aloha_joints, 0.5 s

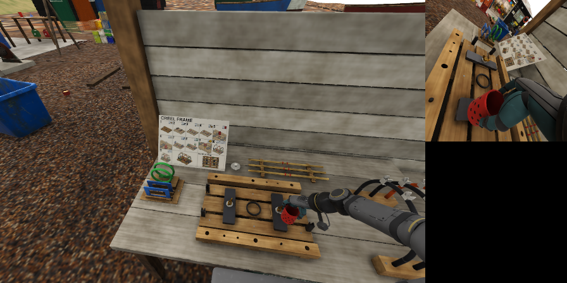R joints 83 45 57 119 -1 31 -86, 411 -101 144, -1 -1 -100, 63 78 -1, 32, tips 14 10 105, 13 71 105, 5 38 53. Torso joints 574. Base. Camera 23 169 815, 75 10 -65, 13 -99 0
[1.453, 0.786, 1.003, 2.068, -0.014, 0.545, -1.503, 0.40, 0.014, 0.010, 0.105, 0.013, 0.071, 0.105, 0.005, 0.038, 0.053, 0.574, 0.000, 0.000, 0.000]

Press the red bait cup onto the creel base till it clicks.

[0.981, 0.847, 0.908, 1.986, -0.029, 0.373, -1.298, 0.21, 0.017, 0.050, 0.091, 0.017, 0.030, 0.091, 0.005, 0.038, 0.053, 0.574, 0.000, 0.000, 0.000]
